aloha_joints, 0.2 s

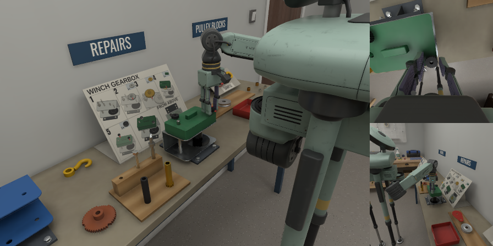R joints 91 106 -60 125 -59 103 -128, 528 -128 164, 1 0 -100, -16 -99 0, 36. Torso joints 572. Base. Camera 29 531 536, 62 -63 -47, -73 -68 -5
[1.585, 1.857, -1.046, 2.189, -1.026, 1.798, -2.233, 0.30, 0.572, 0.000, 0.000, 0.000]

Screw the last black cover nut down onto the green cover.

[1.568, 1.826, -1.035, 2.190, -1.039, 1.825, -2.686, 0.19, 0.573, 0.000, 0.000, 0.000]
